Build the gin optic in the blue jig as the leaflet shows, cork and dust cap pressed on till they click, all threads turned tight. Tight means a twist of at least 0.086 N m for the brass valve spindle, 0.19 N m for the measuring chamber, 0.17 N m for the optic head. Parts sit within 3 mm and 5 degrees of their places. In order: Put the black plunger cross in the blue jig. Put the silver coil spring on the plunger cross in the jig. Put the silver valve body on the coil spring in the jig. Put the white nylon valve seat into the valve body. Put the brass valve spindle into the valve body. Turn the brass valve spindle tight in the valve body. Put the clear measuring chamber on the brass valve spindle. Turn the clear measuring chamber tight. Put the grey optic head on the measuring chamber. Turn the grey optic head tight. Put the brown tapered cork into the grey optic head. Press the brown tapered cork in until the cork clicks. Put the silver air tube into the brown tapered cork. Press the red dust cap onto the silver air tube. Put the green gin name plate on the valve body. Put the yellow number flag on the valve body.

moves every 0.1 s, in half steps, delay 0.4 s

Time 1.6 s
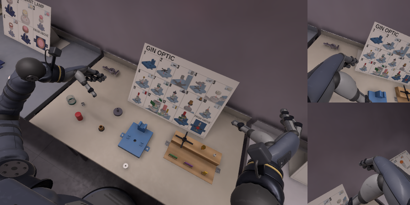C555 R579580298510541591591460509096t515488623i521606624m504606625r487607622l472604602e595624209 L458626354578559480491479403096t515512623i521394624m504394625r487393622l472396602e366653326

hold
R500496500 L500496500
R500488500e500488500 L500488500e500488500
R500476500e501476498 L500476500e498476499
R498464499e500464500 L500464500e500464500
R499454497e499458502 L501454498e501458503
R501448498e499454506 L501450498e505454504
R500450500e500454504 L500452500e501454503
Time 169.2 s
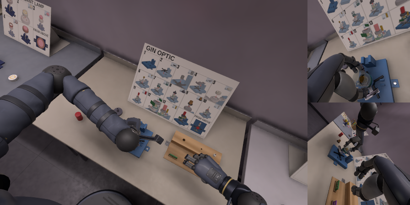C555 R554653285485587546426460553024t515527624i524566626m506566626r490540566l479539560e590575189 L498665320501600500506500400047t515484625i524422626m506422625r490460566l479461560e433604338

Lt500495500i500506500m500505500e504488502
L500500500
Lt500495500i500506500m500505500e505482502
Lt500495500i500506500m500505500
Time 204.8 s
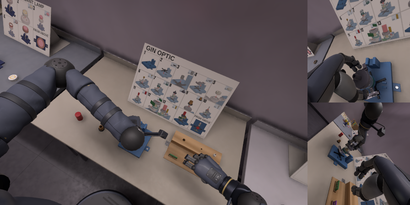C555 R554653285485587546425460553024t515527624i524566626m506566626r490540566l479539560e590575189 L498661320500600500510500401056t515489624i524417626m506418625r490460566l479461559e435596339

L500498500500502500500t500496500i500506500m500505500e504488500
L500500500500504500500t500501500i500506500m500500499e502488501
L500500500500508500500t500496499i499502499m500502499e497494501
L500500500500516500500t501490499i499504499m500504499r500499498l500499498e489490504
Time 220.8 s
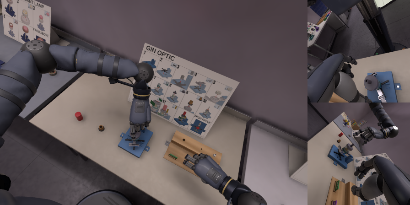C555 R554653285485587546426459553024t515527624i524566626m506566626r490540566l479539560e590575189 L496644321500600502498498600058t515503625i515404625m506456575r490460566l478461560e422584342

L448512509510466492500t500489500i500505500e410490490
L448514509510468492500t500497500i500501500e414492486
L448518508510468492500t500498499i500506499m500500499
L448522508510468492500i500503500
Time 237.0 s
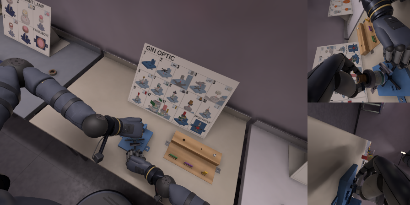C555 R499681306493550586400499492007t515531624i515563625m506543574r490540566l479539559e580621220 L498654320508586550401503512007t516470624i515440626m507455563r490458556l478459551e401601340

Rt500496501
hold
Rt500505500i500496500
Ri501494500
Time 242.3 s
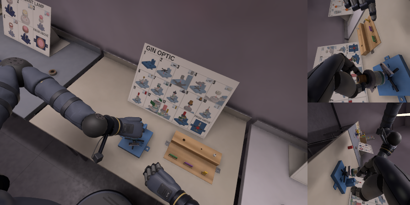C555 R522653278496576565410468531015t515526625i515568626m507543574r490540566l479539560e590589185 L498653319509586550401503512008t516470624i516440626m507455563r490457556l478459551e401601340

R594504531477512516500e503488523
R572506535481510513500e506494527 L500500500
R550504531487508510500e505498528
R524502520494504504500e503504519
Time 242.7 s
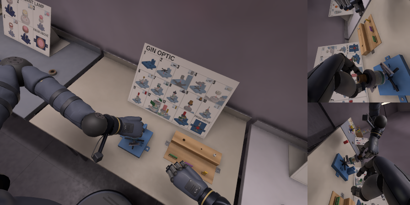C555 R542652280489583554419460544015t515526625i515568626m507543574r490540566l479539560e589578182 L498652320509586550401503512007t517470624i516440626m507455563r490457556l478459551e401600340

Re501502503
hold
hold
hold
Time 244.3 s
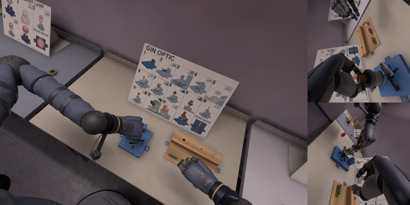C555 R543653281496586551422465552009t515530624i515564625m507543573r490540565l479539559e589579182 L498652319513586549402502522007t517470624i516440626m507455563r490457556l478459551e398599340

R402532518514506473500m500500501l500500501e496594621 L499500502499528502500
R405536525514506473500t500498501 L499500502499526502500
R407538535514506473500i500501500 L500498500500524500500
R412542544514508473500 L498500499500520500500
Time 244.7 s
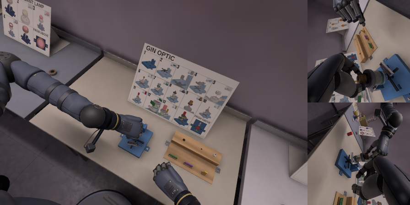C555 R521658280515580558418476553007t515531624i515562625m506543573r490541564l478539558e591589195 L498652319522586546408502540007t517470624i516440626m507455563r490457556l478459551e394595340

R420546552515508472500e416598633 L498498499500514500500
R426550557515506472500e407582614 L500498500500510500500
R437548557513504475500e411566587
R449544554512504477500e421552563 L500498500
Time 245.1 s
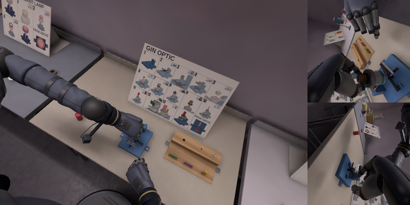C555 R503665287532569564418487555010t515529625i515564625m506543574r490540566l478539560e583611226 L498652319529586542417501555007t517470624i516440626m507455563r490457556l478459551e393590340

R465536544510504483500e439536543
R476526533508504488500e457522527
R490516517
R498506505501500498500
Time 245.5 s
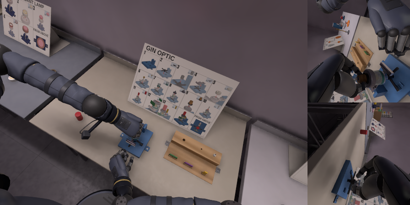C555 R489675300547555569418497558010t515529625i515564625m506543574r490540566l478539560e564626246 L498652320531586540419501559007t517470624i516440626m507455563r490457556l478459551e393588340

hold
hold
hold
hold
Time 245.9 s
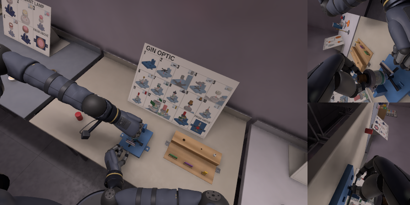C555 R486679304551550570419500559010t515529625i515564625m506543574r490540566l478539560e558629249 L498652320531586540419501559007t517470624i516440626m507455563r490457556l478459551e393588340

R505504504500498500500 L500500500
R509508509500496500500 L501502498
R516510514500496500500 L501504498
R517512516500494500500 L500504500
R515514515500494500500 L500504500
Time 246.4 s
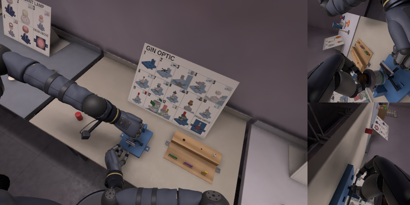C555 R486679304551550570419500559010t515529625i515564625m506543574r490540566l478539560e558629249 L498652320531586540419501559007t517470624i516440626m507455563r490457556l478459551e393588340

R514512513501496503500 L498504499
R510508511501496503500 L498504499
R507504508 L500504500
hold
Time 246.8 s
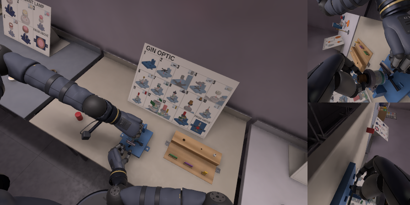C555 R490681307548550572417500556010t515529625i515564625m506543574r490540566l478539560e561627248 L499653320531586540419501559007t517470624i516440626m507455563r490457556l478459551e393589340

L501502498
R500500500
hold
hold
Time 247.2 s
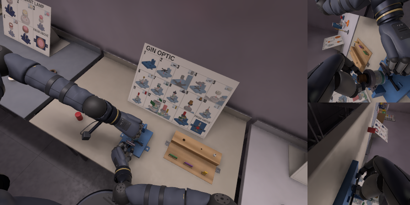C555 R491683310546550573416499554010t515529625i515564625m506543574r490540566l478539560e563626247 L499654320531586540419501559007t517470624i516440626m507455563r490457556l478459551e393590340

R501500498500496500500
R503500497500490500500e513484501
R506500496500484500500
R509500495500482500500
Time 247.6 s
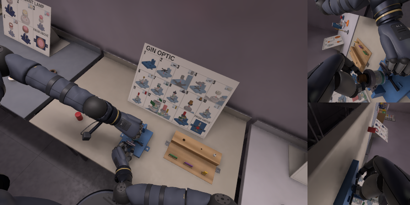C555 R492683310546551573416499554010t515529625i515564625m506543574r490540566l478539560e563626247 L499654319531586540419501559007t517470624i516440626m507455563r490457556l478459551e393590340

R509500495500484500500 Lt501482494
R508498497500486500500
R506500496500486500500
R506500496500486500500
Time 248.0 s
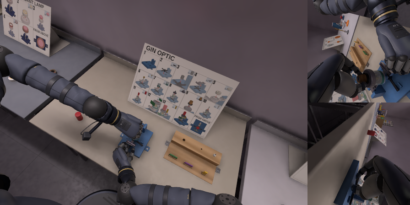C555 R492683309539550577411499545010t515529625i515564625m506543574r490540566l478539560e566622246 L499654320531586540419501559007t517470624i516440626m507455563r490457556l478459551e393590340

R508500497500486500500
R508500497500488500500i500499500
R508500497500490500500
R508500497500490500500i500497500
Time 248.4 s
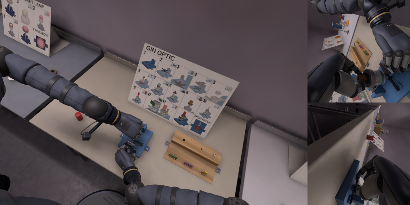C555 R493683309530550581407499536010t515529625i515565625m506543574r490540566l478539560e570619244 L499654320531586540419501559007t517470624i516439626m507455563r490457556l478459551e393590340

R505500498500492500500i500495499e507486499
hold
Ri501493498
Ri501492498
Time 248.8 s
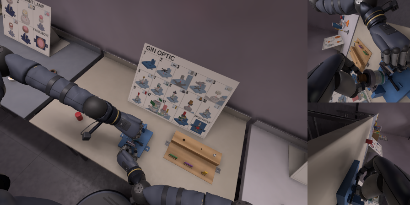C555 R494683308523550583404499528012t515529625i515568626m506543574r490540566l478539560e573616242 L499654320531586540419501559007t517469624i516439626m507455563r490457556l478459551e393590340

Ri501492498
Ri501492498
R505500498500502500500i501491498
R505500498500504500500 Lt500484495i502518494
R508500497500506500500i501490498
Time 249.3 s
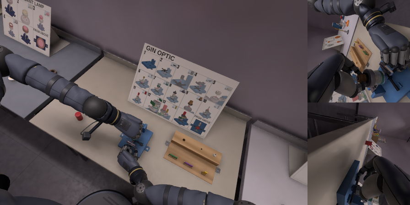C555 R495683308522550584403499526011t515529625i515567626m506543574r490540566l478539560e573615243 L499654320531586540419501559007t517469624i516439626m507455563r490457556l478459551e393590340

R508500497501506498500i502489498
R510500498501506498500i502488497
R510500498500506500500i502487497
R512502499500508500500i502486496
R512502499i502485496
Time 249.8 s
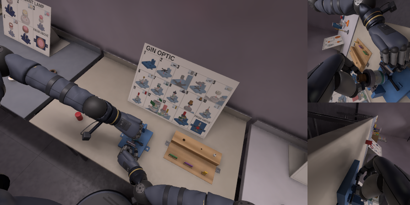C555 R495683308524550583404499528012t515529625i514568626m506543574r490540566l478539560e573616242 L498654319531586540419501559007t516468624i515438626m507455563r490457556l478459551e393590340

Ri502486496
hold
hold
R504500500t500497500i501490497
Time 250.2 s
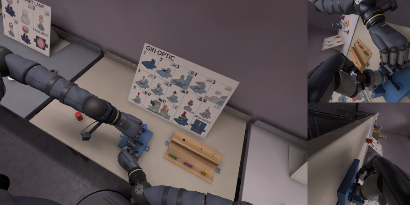C555 R496683308527550582405499532011t515529625i515566625m506543574r490540566l478539560e573616242 L498654319531586540419501559006t516468624i515438626m507455563r490457556l478459551e393590340

R501500503i501491497
R497500503
R494500504i500493498
R492500503i500495499
R494498499i500497499
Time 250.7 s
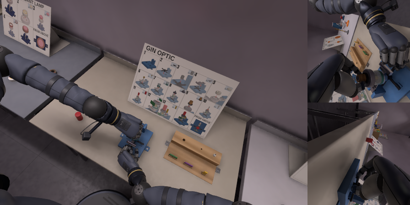C555 R495683308527550582405499532012t515527625i515564625m506543574r490540566l478539560e572617242 L499654319531586540419501559006t516468624i515438626m507455563r490457556l478459551e393590340

R491490485i500499500
R488478468499500502500i499501500
R492462455497500507500i499503501e516482488
R503446449492502512500i499506501
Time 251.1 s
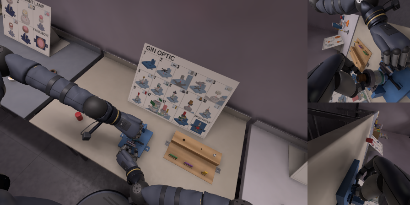C555 R494683308528550582405499532011t515526625i516560624m506543574r490540566l478539560e571617244 L499654320531586540419501559007t516469624i515439626m507455563r490457556l478459551e393590340

R519432443487502518500i499506501
R536422439485502524500
R556424439483502528500
R573434441481502529500e560428356
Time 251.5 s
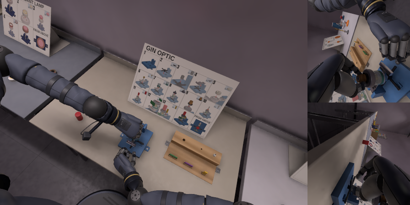C555 R493675300526554580406496533012t515526625i515563624m506543574r490540566l478539560e575614241 L499654320531586540419501559007t516469624i515439626m507455562r490457556l478459551e393590340

R586446449481504527500
R598456458481504527500
R606470469481504527500 L498498499
R612478480479504528500
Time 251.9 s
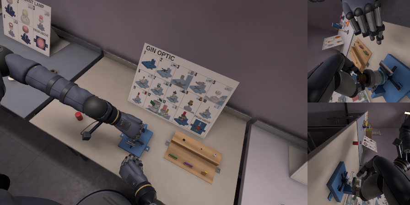C555 R503660287515567572408482536014t515526625i515567625m506543574r490540566l478539560e588600218 L499654320531586540419501559007t516469624i515439626m507455562r490457556l478459551e393590340

R615486492479504528500
R617490508480504526500e490466454
R611498521480506524500e496488485
R599506529479506521500e503504508
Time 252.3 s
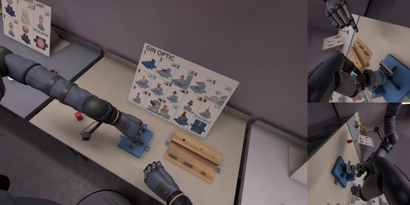C555 R525653279503578562414470542014t515526625i515567625m506543574r490540566l478539560e590586185 L498654319531586540419501559007t516469624i515439626m507455562r490457556l478459551e393590340

R575506534484504517500e507508523
R552506530488502512500e507508527
R527502519
hold
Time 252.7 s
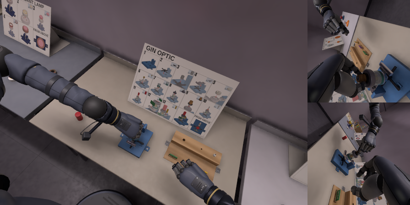C555 R547652282489585551422461549014t515526625i515567625m506543574r490540566l478539560e589583180 L498654319531586540419501559007t516469624i515439626m507455562r490457556l478459551e393590340

hold
Lt500485495i504519493
hold
hold
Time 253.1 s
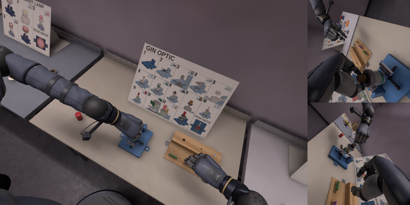C555 R554653286485587546425459552014t515526625i515567625m506543574r490540566l478539560e590584184 L499654320531586540419501559007t516469624i515439626m507455562r490457556l478459551e393590340

hold
L498500499500502500500
hold
L497502501500502500500
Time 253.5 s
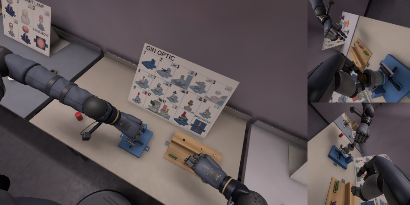C555 R554653286485587546425459552014t515526625i515567625m506543574r490540566l478539560e590584184 L499654319531586540419501559007t516469624i518439626m507455562r490457556l478459551e393590340

L497504501500504500500
L497504501
L500504500
L500504500
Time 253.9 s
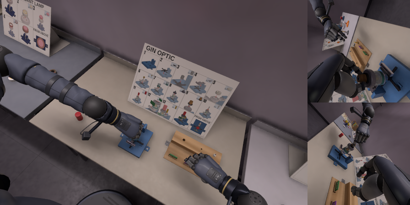C555 R554653286485587546425459552014t515526625i515567625m506543574r490540566l478539560e590584184 L498655319531586540420502560007t516469624i518439626m507455562r490457556l478459551e392590340

L500504500
L498506499t501484495i501518493e502498501
Le502496501
L500502500
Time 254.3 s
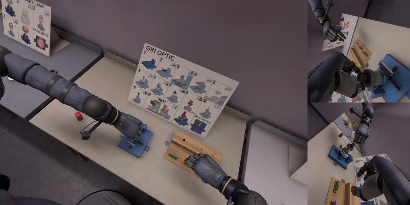C555 R554653286485587546425459552014t515526625i515567625m506543574r490540566l478539560e590584184 L498655319532586539421502561007t516469624i518439626m507455562r490457556l478459551e392590340

hold
R500500500
hold
hold
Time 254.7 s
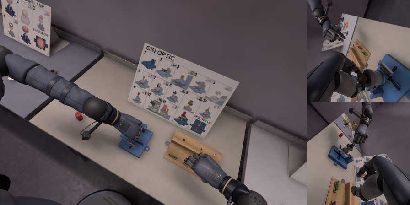C555 R554653286485587546425459552014t515526625i515567625m506543574r490540566l478539560e590583184 L498656320532586539421502561007t516470624i517439626m507455562r490457556l478459551e393590340

Lt501491498i501510497
Lt500499500i500501500
Lt500501500i500499500
Lt500502500i500497500
Lt500503500i500496500
Lt500506500i500491500m500501502r500501502l500501502
Lt499506500i499493500m500501506r500502504l500501503
Lt499502500m499501509r500501503
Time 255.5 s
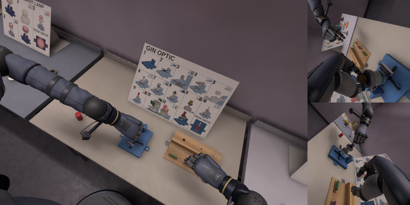C555 R554653286485587546425459552014t515526625i515567625m506543574r490540566l478539560e590584184 L498656320532586539421502561010t516472624i517438626m507455563r490457556l478459551e393590340

Lm499501507r500501506l501501505
Li499500499m500500505
Lr500500504l500500503
Lr500500502l500500502
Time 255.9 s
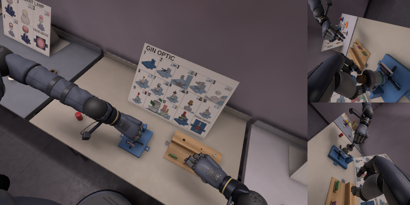C555 R554653286485587546425459552014t515526625i515567625m506543574r490540566l478539560e590583184 L498657320532586539421502561019t516478624i516430626m507457566r490459559l478460553e393590340

Lm500499502r500500502l500500502
hold
hold
R515498507497504497500 L493484492t500502500i500498500r500501501
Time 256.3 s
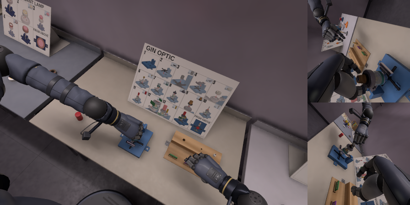C555 R554653286485587546425459552014t515526625i515567625m506543574r490540566l478539560e590583184 L498656320532586539421502561018t515477624i515430625m507457573r490459564l478460558e393590340

R533498515495506491500e502498505 L486466487
R550500520494508484500e501494507 L471456496497498497500
R562504523494510480500e502490514 L454454510492494494500
R572510530493514477500e503484528 L429464527486492492500
R578518535492516474500e504488535 L411476541483490490500
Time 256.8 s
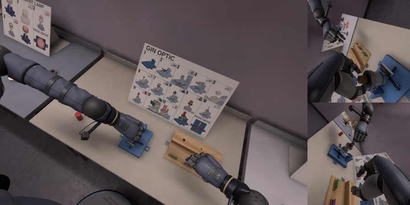C555 R557653287489588545425462554014t515526625i515567625m506543574r490540566l478539560e590583185 L497653318532586539421502561021t515478624i515428625m507456574r490460566l478460559e391588339

R578528535491516472500e504488541 L404486549482488487500
R575536534493514473500e504496545 L403492551482488487500
R567546528494514475500e503498547 L404500549483488488500
R552552521495512478500 L402508548483488490500
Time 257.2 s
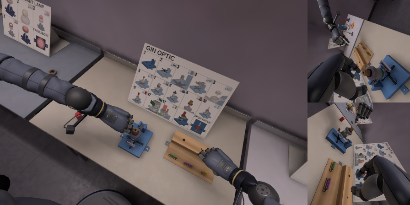C555 R573656293507591540426478563014t515526625i515567625m506543574r490540566l478539560e591581190 L483646323535588533418511556022t515478624i515428625m507456574r490460566l478460559e372582331

R534548513496510480500 L403514546481488489500
R520538509498508486500 L404518547481488489500
R509520504500504491500 L412524544483490490500
L423528540484492491500
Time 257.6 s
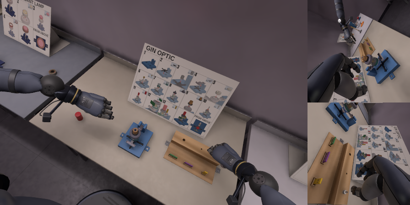C555 R588665299527590534430495571014t515526625i515567625m506543574r490540566l478539560e591580200 L462645333540588526415526545022t515478624i515428625m507456574r490460566l478460559e350586313

L441528528487492494500
L460524521491494496500
L480514511
L494504504
